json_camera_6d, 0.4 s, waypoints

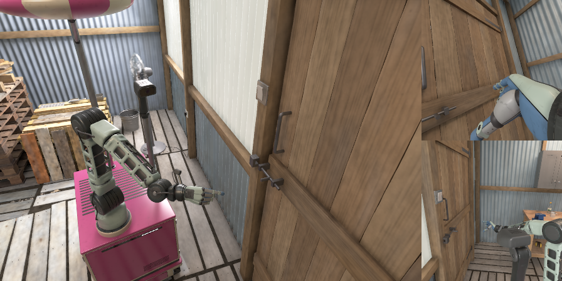R 19 198 928, 89 12 43, 44 -6 -89, 61, tips 13 -11 103, 13 89 104, 5 37 62, -9 34 56, -18 32 50. Camera 1754, 0 -85 -52
{"arm": {"position": [0.019, 0.198, 0.928], "rotation": [0.083, -0.991, 0.109, 0.443, -0.061, -0.894], "gripper": 0.061, "thumb": [0.013, -0.011, 0.103], "index": [0.013, 0.089, 0.104], "middle": [0.005, 0.037, 0.062], "ring": [-0.009, 0.034, 0.056], "little": [-0.018, 0.032, 0.050]}}

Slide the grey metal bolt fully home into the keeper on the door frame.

{"arm": {"position": [0.085, 0.175, 0.973], "rotation": [-0.071, -0.927, 0.368, 0.686, -0.314, -0.657], "gripper": 0.060, "thumb": [0.013, -0.010, 0.103], "index": [0.014, 0.089, 0.104], "middle": [0.005, 0.037, 0.062], "ring": [-0.009, 0.034, 0.056], "little": [-0.018, 0.032, 0.050]}}
